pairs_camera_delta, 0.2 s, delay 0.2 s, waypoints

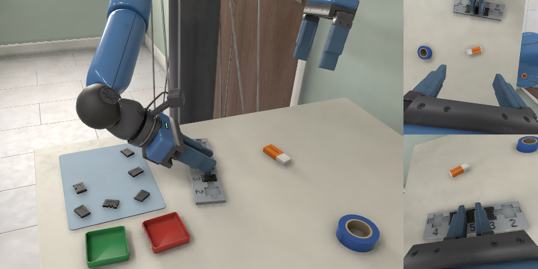R 7 48 740, 79 42 45, 18 54 -82, 20. L 209 -143 723, -22 93 30, -21 -34 92, 94. Camera 465, 4 -84 -54

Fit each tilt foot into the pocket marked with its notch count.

R: position x=+2 y=-9 z=-12 rotation rx=-0.1 ry=+0.0 rz=+0.0 | L: position x=+0 y=+0 z=+0
